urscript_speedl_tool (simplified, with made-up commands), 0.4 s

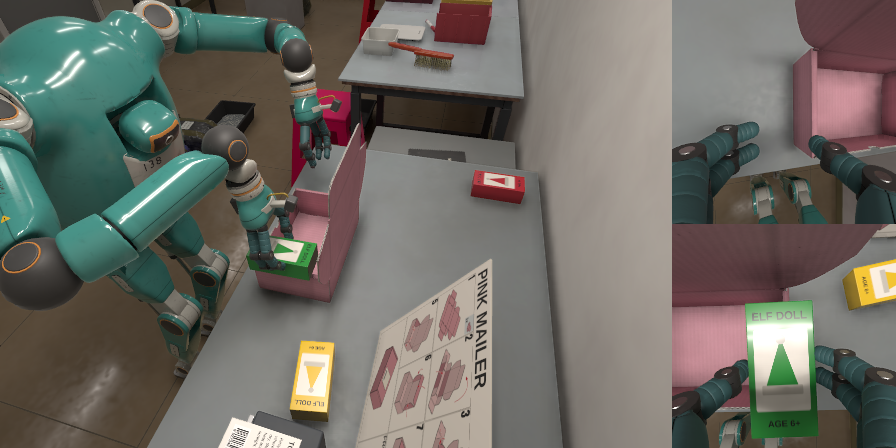R -126 592 529, 26 96 -7, -25 0 -97, 57, tips 0 -39 145, 12 35 146, -12 35 146. L -66 592 831, 15 93 -35, -33 -29 -90, 47, tips 0 32 145, 12 -32 146, -12 -31 146. Base. Camera 726, -2 70 71, 100 3 0

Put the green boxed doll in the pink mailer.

right: speedl(in_tool([0.028, -0.168, 0.008, -0.02, -0.01, 0.05]), a=5)
right: rq_move(169)
right: set_thumb([0.000, 0.000, 0.000])
right: set_index([0.000, 0.000, 0.000])
right: set_middle([0.000, 0.000, 0.000])
left: speedl(in_tool([0.000, 0.000, 0.000, 0.00, 0.00, 0.00]), a=5)
left: rq_move(160)
left: set_thumb([0.000, 0.000, 0.000])
left: set_index([0.000, 0.000, 0.000])
left: set_middle([0.000, 0.000, 0.000])
set_base([0.000, 0.000, 0.000])
